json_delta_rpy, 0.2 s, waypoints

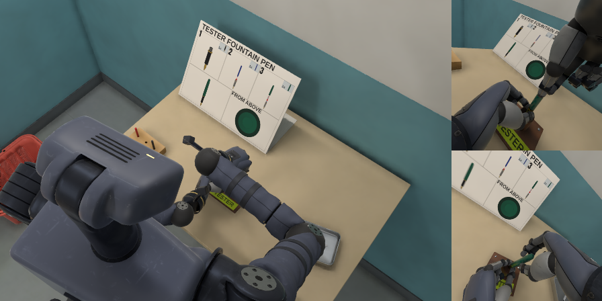R 493 7 138, 0 0 -100, 95 -31 0, 11, tips 14 34 124, 24 61 125, 6 58 125, -10 42 59, -22 41 53. L 490 12 63, 58 -64 -50, -74 -67 0, 0, tips 16 -36 124, 16 -56 126, 7 -46 62, -10 -43 56, -22 -42 50. Base. Camera -85 -262 1274, 47 24 -85, 45 -89 0

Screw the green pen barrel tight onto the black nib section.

{"right": {"position": {"x": -1.7, "y": -0.9, "z": -0.1}, "rotation": {"roll": 0.5, "pitch": 0.2, "yaw": 26.5}, "grip": 0.17, "thumb": {"thumb_x": 0.0, "thumb_y": -1.5, "thumb_z": 0.1}, "index": {"index_x": 0.1, "index_y": 3.2, "index_z": -0.2}, "middle": {"middle_x": 0.0, "middle_y": 3.6, "middle_z": -0.1}, "ring": {"ring_x": -0.1, "ring_y": -0.5, "ring_z": 0.2}, "little": {"little_x": 0.2, "little_y": 0.0, "little_z": 0.2}}, "left": {"position": {"x": -0.6, "y": -0.8, "z": 0.2}, "thumb": {"thumb_x": 4.0, "thumb_y": -28.0, "thumb_z": -12.0}, "index": {"index_x": 6.0, "index_y": 31.0, "index_z": -16.0}, "middle": {"middle_x": 0.0, "middle_y": 0.1, "middle_z": -0.7}, "ring": {"ring_x": 0.0, "ring_y": -0.8, "ring_z": -0.9}, "little": {"little_x": 0.4, "little_y": 0.0, "little_z": 0.1}}}
